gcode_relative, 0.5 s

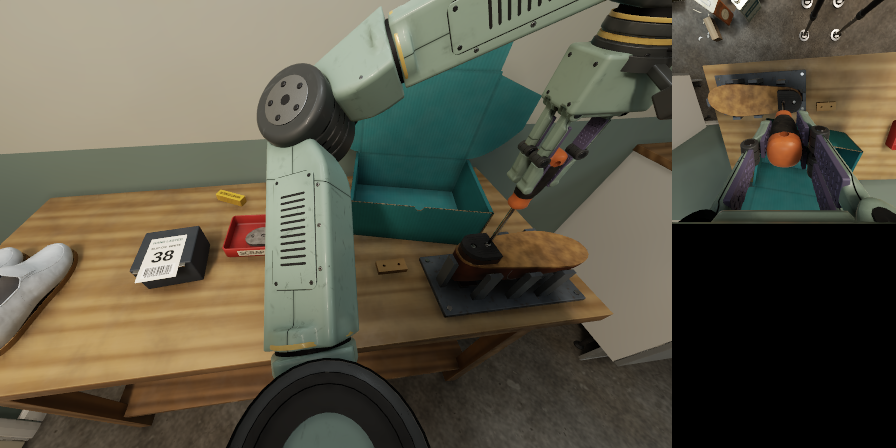R 503 -310 304, 3 -3 -100, 1 100 -3, 31. Base. Head -4 46. Camera 236 -5 499, 69 -5 -72, -7 -100 0

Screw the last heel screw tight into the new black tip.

G91 G1 X3.8 Y1.1 Z-0.3 A2.1 B-0.3 C-62.8 S21.6
